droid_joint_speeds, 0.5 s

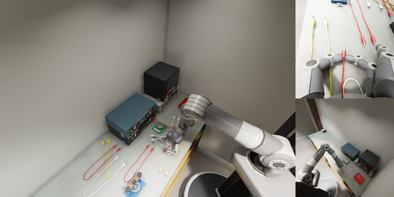R joints 31 65 -34 115 76 87 -111, 440 -313 10, 64 30 -71, 52 -85 11, 4, tips 0 -17 159, 30 99 175, 0 11 161, -30 123 159. Torso joints 819. Base. Camera 671 211 1017, -15 -73 -67, -98 20 -1

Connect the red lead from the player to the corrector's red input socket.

[-0.40, -0.47, -0.33, 0.43, 0.34, -0.24, 0.49, 1.00, 0.000, -0.007, 0.005, 0.000, -0.004, 0.002, 0.000, 0.008, 0.012, 0.000, -0.018, 0.014, -0.002, 0.000, 0.000, 0.000]
